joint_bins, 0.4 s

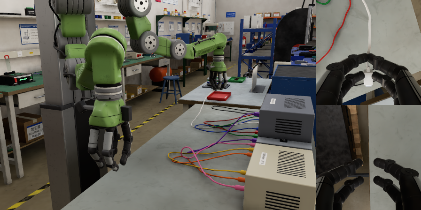R joints 41 -27 76 64 60 -148 -71, 359 -439 192, 0 -1 -100, -1 100 -1, 18, tips 19 -17 146, 18 17 147, -18 17 147, -18 -17 147. L joints 59 15 49 37 44 -126 -45, 347 646 160, 1 1 -100, -87 50 0, 0, tips 18 3 146, 18 -6 146, -18 -13 146, -18 14 145. Torso joints 804. Base. Camera 719 -964 487, -40 88 -25, 91 41 -2

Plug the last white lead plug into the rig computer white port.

128 128 128 128 128 128 128 37 128 128 128 128 128 128 128 128 128 128 128 128 99 85 167 147 145 103 127 0 128 129 129 128 128 128 128 128 128 128 128 128 128 128 128 128
